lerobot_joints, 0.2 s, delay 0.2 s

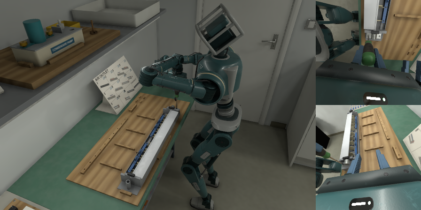R joints 53 42 -56 106 -75 56 -44, 440 -19 1016, 0 87 -50, 100 0 0, 44. L joints 106 22 -91 129 106 -85 6, 269 38 1042, -1 2 -100, 99 -17 -1, 29. Torso joints 417. Base. Camera -116 1262 1828, 32 -75 -58, -93 -37 -3
{"right_j1.pos": 53.5, "right_j2.pos": 42.0, "right_j3.pos": -56.2, "right_j4.pos": 106.2, "right_j5.pos": -75.0, "right_j6.pos": 56.1, "right_j7.pos": -44.4, "right_grip.pos": 40, "left_j1.pos": 106.3, "left_j2.pos": 22.3, "left_j3.pos": -91.2, "left_j4.pos": 128.9, "left_j5.pos": 105.7, "left_j6.pos": -85.2, "left_j7.pos": 5.7, "left_grip.pos": 26, "t1.pos": 416.6, "forward.pos": 0.0, "left.pos": 0.0, "turn_left.pos": 0.0}

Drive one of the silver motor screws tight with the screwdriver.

{"right_j1.pos": 53.4, "right_j2.pos": 42.0, "right_j3.pos": -56.2, "right_j4.pos": 106.2, "right_j5.pos": -75.0, "right_j6.pos": 56.1, "right_j7.pos": -44.5, "right_grip.pos": 40, "left_j1.pos": 111.1, "left_j2.pos": 22.7, "left_j3.pos": -95.7, "left_j4.pos": 128.9, "left_j5.pos": 107.9, "left_j6.pos": -80.4, "left_j7.pos": 56.4, "left_grip.pos": 0, "t1.pos": 417.3, "forward.pos": 0.1, "left.pos": -0.2, "turn_left.pos": 0.0}
